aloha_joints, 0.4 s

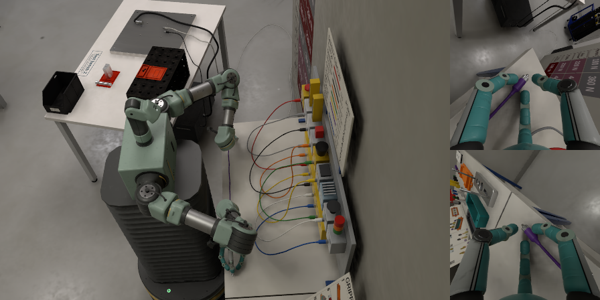R joints 88 30 -137 130 115 -128 64, 309 -343 824, 0 -74 -67, 0 67 -74, 28, tips 0 -22 147, 19 11 146, -19 11 146. L joints 85 39 -133 131 114 -136 64, 307 373 825, 0 74 -67, 0 67 74, 28, tips 0 22 147, 19 -11 146, -19 -11 147. Torso joints 363. Base. Camera 447 -1100 2553, -7 62 -78, 99 -2 -11
[1.482, 0.674, -2.325, 2.281, 1.998, -2.371, 1.116, 0.20, 0.000, 0.022, 0.147, 0.019, -0.011, 0.146, -0.019, -0.011, 0.147, 1.530, 0.529, -2.390, 2.261, 2.002, -2.228, 1.117, 0.20, 0.000, -0.022, 0.147, 0.019, 0.011, 0.146, -0.019, 0.011, 0.146, 0.363, 0.000, 0.000, 0.000]

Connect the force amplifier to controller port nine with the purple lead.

[1.457, 0.669, -2.320, 2.262, 1.977, -2.366, 1.110, 0.19, 0.000, 0.021, 0.147, 0.018, -0.011, 0.146, -0.018, -0.010, 0.147, 1.506, 0.522, -2.388, 2.240, 1.985, -2.224, 1.113, 0.19, 0.000, -0.021, 0.147, 0.018, 0.010, 0.146, -0.018, 0.011, 0.146, 0.363, 0.000, 0.000, 0.000]
